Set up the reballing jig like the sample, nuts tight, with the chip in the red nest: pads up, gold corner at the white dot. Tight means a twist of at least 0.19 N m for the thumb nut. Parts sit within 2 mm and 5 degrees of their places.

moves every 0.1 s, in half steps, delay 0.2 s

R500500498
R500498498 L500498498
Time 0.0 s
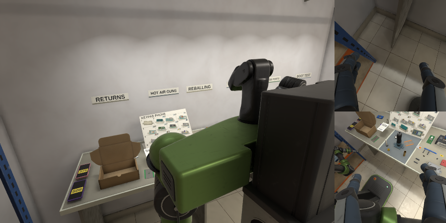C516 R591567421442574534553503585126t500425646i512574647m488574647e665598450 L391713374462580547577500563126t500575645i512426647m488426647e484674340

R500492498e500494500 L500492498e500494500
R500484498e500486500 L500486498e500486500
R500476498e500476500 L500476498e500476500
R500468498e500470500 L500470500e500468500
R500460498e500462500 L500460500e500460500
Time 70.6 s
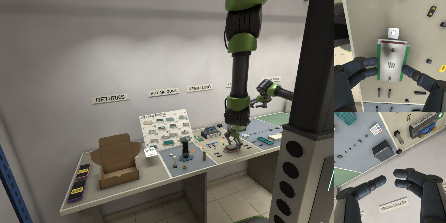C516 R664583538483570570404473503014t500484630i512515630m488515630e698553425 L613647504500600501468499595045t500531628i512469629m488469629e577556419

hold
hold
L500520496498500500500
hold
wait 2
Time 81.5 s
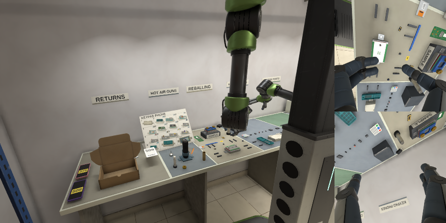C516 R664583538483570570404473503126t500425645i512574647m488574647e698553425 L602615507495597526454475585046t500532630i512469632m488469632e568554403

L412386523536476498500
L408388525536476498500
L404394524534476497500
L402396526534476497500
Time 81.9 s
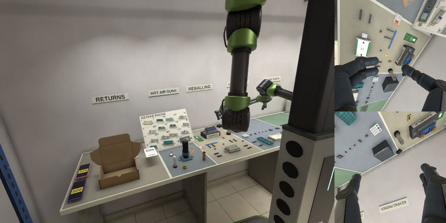C516 R664583538483570570404473503126t500425645i512574647m488574647e698553425 L589595511491590544443460571044t500531629i512470630m488470630e567552395

L398400526534476495500
L396402528533476493500
L398406526533478493500
L402410526531480493500
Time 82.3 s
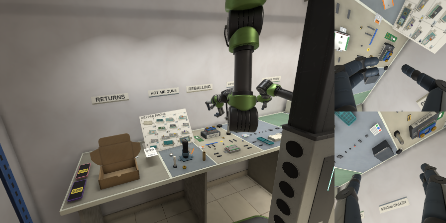C516 R664583538483570570404473503126t500425645i512574647m488574647e698553425 L572578516487580558433450554044t500531629i512470630m488470630e572551390

L420424522526486495500
L441442516520490496500
L465464510512494499500
hold
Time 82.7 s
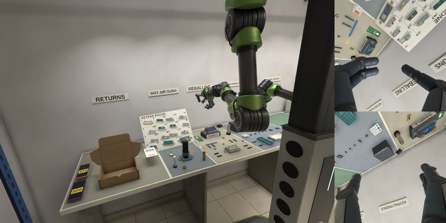C516 R664583538483570570404473503126t500425645i512574647m488574647e698553425 L557564521484571569426445539044t500531629i512470630m488470630e578552391

hold
hold
hold
hold
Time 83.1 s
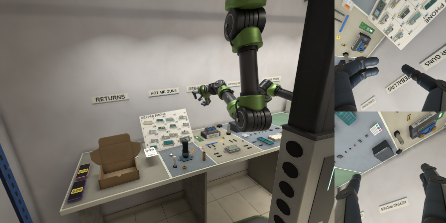C516 R664583538483570570404473503126t500425645i512574647m488574647e698553425 L554560522483568571425444535044t500531629i512470630m488470630e579552392

B500502500
B501507500
B502514501
B503520502
B504526502
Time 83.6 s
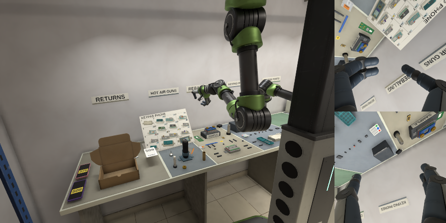C516 R662583538483570570404473503126t500425645i512574647m488574647e695553425 L552560521482568571425444535044t500531629i512470630m488470630e577552391

B505532502
B506538502
B507543503
B507548503
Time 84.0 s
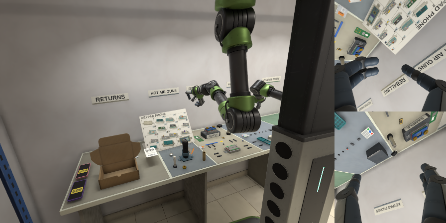C516 R648583537482570569404473502126t500425645i512574647m488574647e682553424 L538560520482568571425444534044t500531629i512470630m488470630e564552390

B508552503
B509556503
B509560504
B509564505
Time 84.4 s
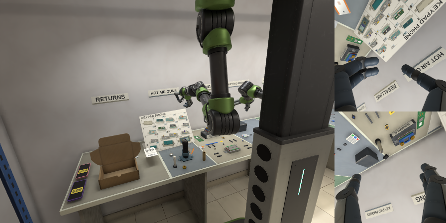C516 R625583535482570569404473501126t500425645i512574647m488574647e660553423 L515560517481568571424444534044t500531629i512470630m488470630e543552387

B510567505
B511569504
B511570504
B510572505
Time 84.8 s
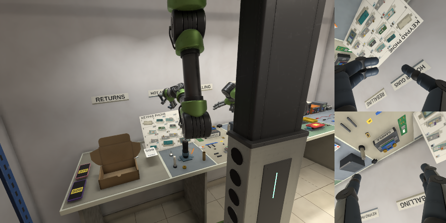C516 R596583532481570569404473500126t500425645i512574647m488574647e632553421 L486560513480568571424444533044t500531629i512470630m488470630e515552384

B510572505
B511573505
B511572504
B511571504
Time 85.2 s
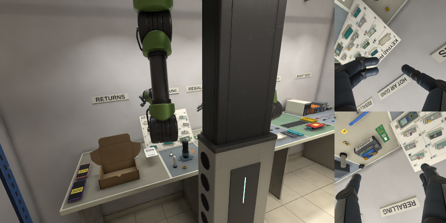C516 R564583529480570569404473499126t500425645i512574647m488574647e602553418 L454561508479568570423444532044t500531629i512470630m488470630e485552379

B511569504
B510567505
B509565505
B509562504
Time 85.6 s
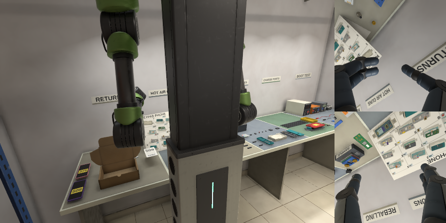C516 R533583525479570569404474498126t500425645i512574647m488574647e573553415 L423561503479568570423444531044t500531629i512470630m488470630e456552374

B509558504
B508554503
B508550503
B507545503
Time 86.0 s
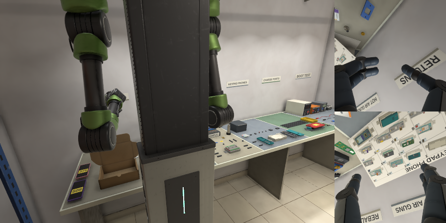C516 R506583522478570568404474497126t500425645i512574647m488574647e548553412 L397561498478568570423444530044t500531629i512470630m488470630e432552370

B506539503
B505534502
B504528502
B503522501
